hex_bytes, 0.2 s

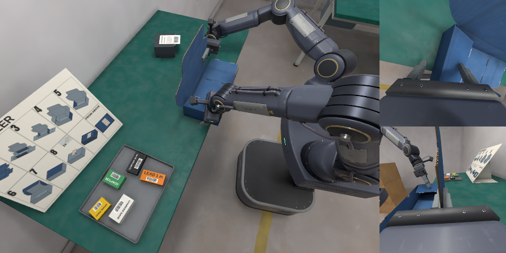R 49 575 699, -34 -1 -94, -94 0 34, 3. L 55 645 439, -24 90 36, 15 -33 93, 84. Base. Camera 711, -1 87 50, 100 1 0

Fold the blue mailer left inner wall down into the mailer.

7FD804802800800800FFF8A8894895724806A94837800800800
